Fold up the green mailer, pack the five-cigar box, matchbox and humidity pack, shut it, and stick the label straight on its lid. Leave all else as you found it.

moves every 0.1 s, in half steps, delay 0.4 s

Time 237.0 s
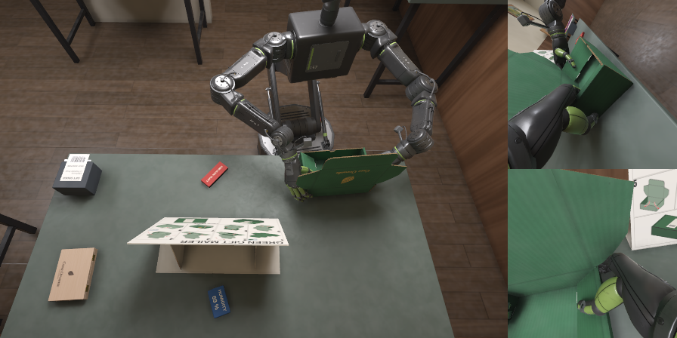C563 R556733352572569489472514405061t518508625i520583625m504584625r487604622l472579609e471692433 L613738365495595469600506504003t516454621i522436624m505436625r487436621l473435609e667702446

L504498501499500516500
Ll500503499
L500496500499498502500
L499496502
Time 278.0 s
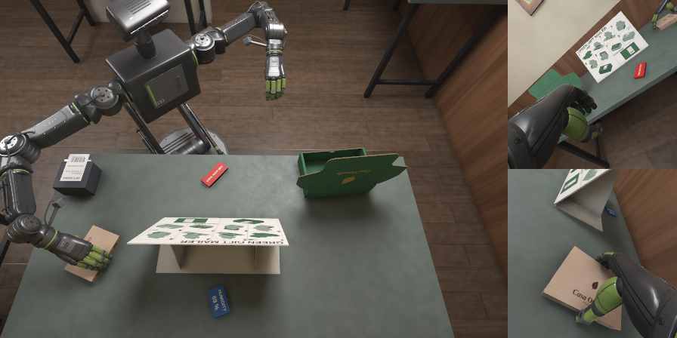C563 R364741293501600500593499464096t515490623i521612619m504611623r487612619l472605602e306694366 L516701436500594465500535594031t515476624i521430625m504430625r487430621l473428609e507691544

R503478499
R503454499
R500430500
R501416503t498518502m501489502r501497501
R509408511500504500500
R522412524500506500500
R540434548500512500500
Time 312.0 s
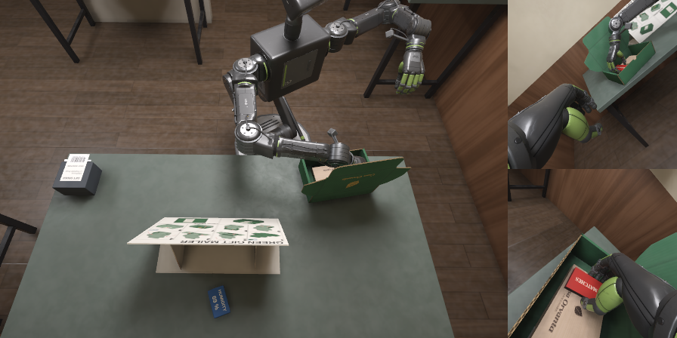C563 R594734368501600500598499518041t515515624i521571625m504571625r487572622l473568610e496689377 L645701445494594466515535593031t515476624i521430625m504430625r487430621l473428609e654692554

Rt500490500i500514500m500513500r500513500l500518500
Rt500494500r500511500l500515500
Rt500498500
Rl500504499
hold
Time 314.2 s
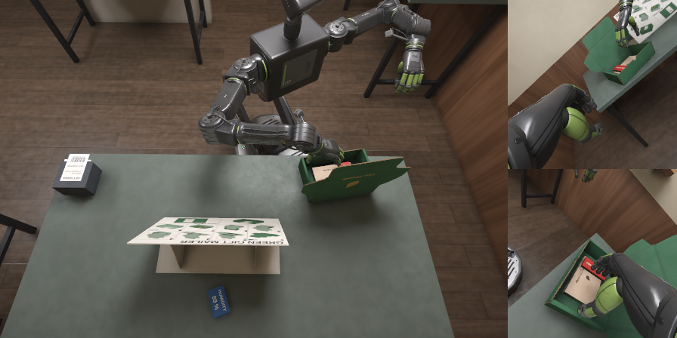C563 R563711370501600500598499521077t514501625i521593625m504593626r487593622l473595607e469682381 L645701446494594466515535592031t515476624i521430625m504430625r487430621l473428609e654692554

R499490502l500499501e500492500 L497490501e500490500
R500480500l500499501e500480500 L500480500e500478500
R500470500l500501500e500470500 L500470500e499468502
R498462499e500464500 L499460502e500464500
R497454501e500460500 L497452501e501462498
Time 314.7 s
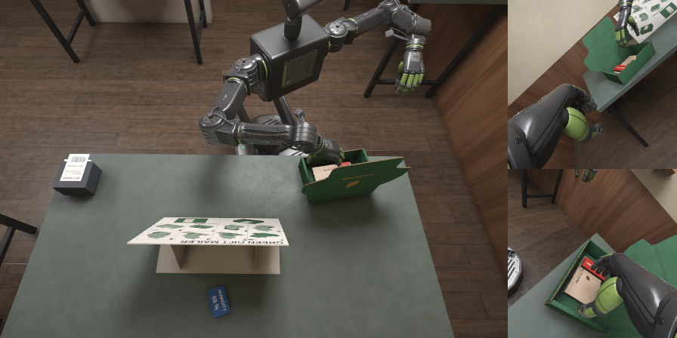C563 R563710370501600500598499521077t514501625i521593625m504593626r487593622l473594607e469682381 L645701446494594466515535593031t515476624i521430625m504430625r487430621l473428609e654692554

R497448501e500456500 L497448501e503460495
R500452500e500456500 L498452499e502458497
R500454500e500456500 L498454499e500456500
R497456501e500458500 L497456501e499456502
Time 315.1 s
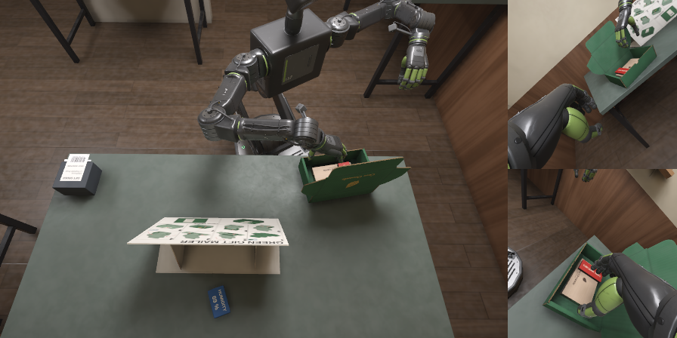C563 R563703370501600500598499521077t514501625i521593625m504593626r487593622l473593608e469676381 L645693446494594466515535592031t515476624i521430625m504430625r487430621l473428609e654686554

R497456501e500458500 L497456501e499458502
R497458501e500458500 L497456501e500458500
R499456502e500458500 L499454502e500458500
R499458502e500458500 L499458502e500458500
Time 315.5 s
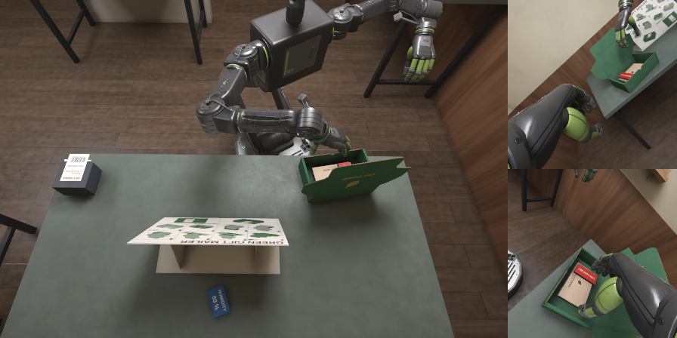C563 R563693370501600500598499521077t514501625i521593625m504593626r487593622l473593608e469666381 L645683445494594466515535593031t515476624i521430625m504430625r487430621l473428609e654677553

R497458501e500458500 L497458501e500458500
R497456501e500458500 L497456501e500458500
R497456501e500458500 L497456501e500458500
R497458501e500458500 L497458501e500458500
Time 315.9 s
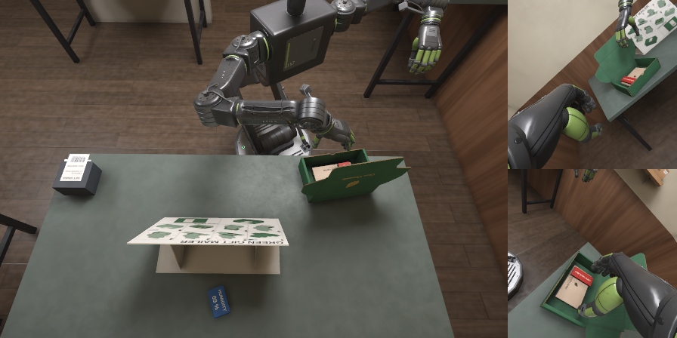C563 R563683370501600500598499521077t514501625i521593625m504593626r487593622l473593608e469657381 L645674446494594466515535593031t515476624i521430625m504430625r487430621l473428609e654667553

R497458501e500458500 L497456501e500458500
R499456502e500460500 L499458502e500458500
R499454502e500458500 L499456502e500458500
R497456501e500458500 L499454502e500458500
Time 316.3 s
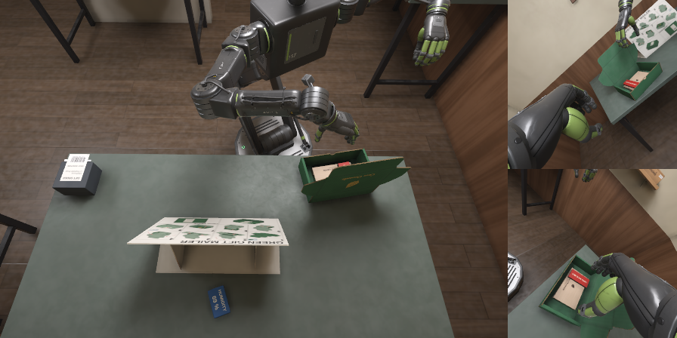C563 R563674370501600500598499521077t514501625i521593625m504593626r487593622l473593608e469647381 L645664445494594466515535593031t515476624i521430625m504430625r487430621l473428609e654658553

R497458501e500458500 L497456501e500458500
R497458501e500460500 L496458502e500458500
R498458503e500460500 L496458502e499458502
R498460503e500460500 L496460502e499458502
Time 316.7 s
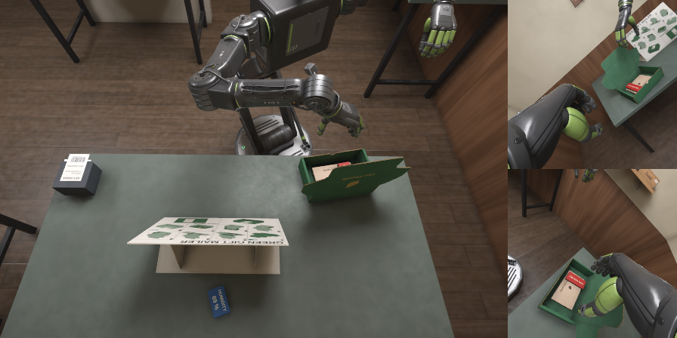C563 R563665370501600500598499521077t514501625i521593625m504593626r487593622l473593608e469638381 L645655445494594466515535593031t515476624i521430625m504430625r487430621l473428609e654649553

R497466501e497462501 L497466501e498460503
R497476501e497470501 L499476502e498468503
R497486501 L499486502e499482502
hold
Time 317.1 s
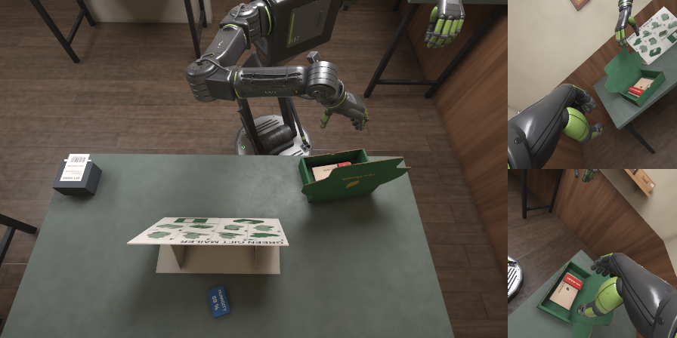C563 R563656370501600500598499521077t514501625i521593625m504593626r487593622l473593608e469629381 L645646445494594466515535593031t515476624i521430625m504430625r487430621l473428609e654640553

hold
hold
B502497500
B505490499
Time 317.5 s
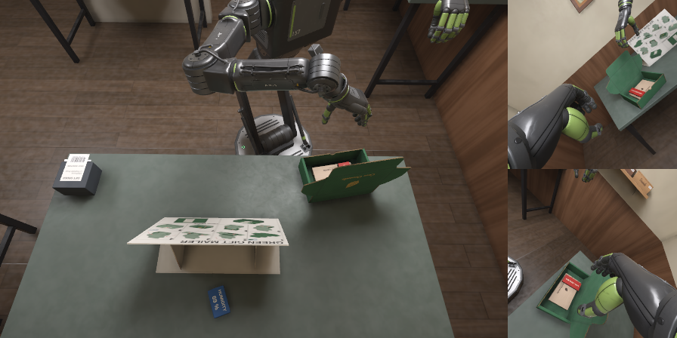C563 R563652370501600500598499521077t514501625i521593625m504593626r487593622l473593608e469623381 L645643445494594466516535593031t515476624i521430625m504430625r487430621l473428609e653633554

B508481498
B511473498
B515466497
B518460497
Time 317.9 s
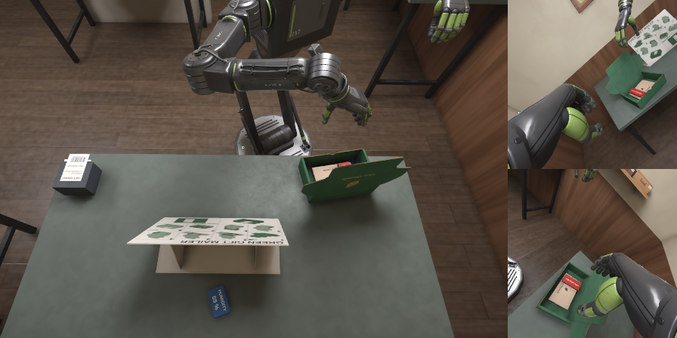C563 R563652369500600500598500521077t514501625i521593625m504593626r487593622l473593608e468623381 L645643445494594466515535592031t515476624i521430625m504430625r487430621l473428609e653633554

B521454496
R501498503 B523449496
B525445495
B526441495
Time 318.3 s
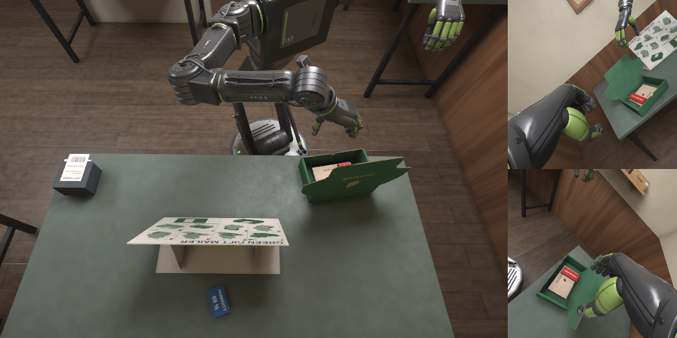C563 R551652355501600500598499520077t514501625i521593625m504593626r487593622l473593608e457623368 L634642430494594466517535592031t515476624i521430625m504430625r487430621l473428609e644633538

L494496501 B528438495
B528437495
B528437495
B528437495
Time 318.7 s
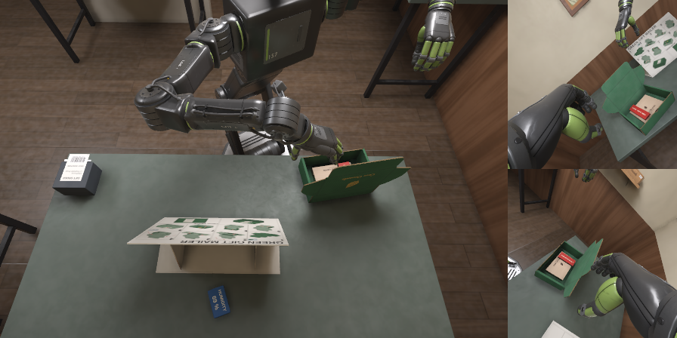C563 R537652337500600500598500519077t514501625i521593625m504593626r487593622l473593608e445623353 L621643411493594466517535592031t515476624i521430625m504430625r487430621l473428609e634633522

B528439495
B527441495
B525444495
B523449496
